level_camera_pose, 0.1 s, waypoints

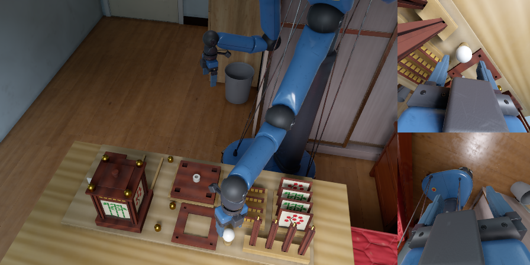R 52 1077 1405, -1 100 0, -34 0 94, 94. L 100 1060 573, 0 100 0, -88 0 -47, 62. Base. Camera 1940, 0 72 69, 100 0 0
R513769601499600500466500594094 L525765393500600500412500453062 B500500500

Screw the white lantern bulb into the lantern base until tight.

R513769601499600499466500594094 L525775393500600500412500453062
